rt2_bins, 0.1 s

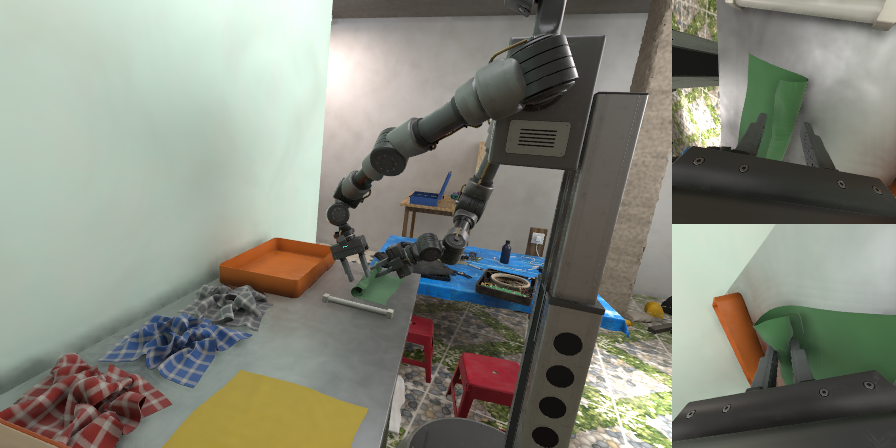R 439 -110 25, 82 3 -57, -57 -2 -82, 19. L 457 28 48, -43 -2 -90, 90 3 -43, 47. Base. Camera 143 1082 452, 35 -91 -21, -92 -38 8

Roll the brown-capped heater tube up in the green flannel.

0 128 128 128 128 128 128 217 128 128 127 128 128 128 138 128 128 128
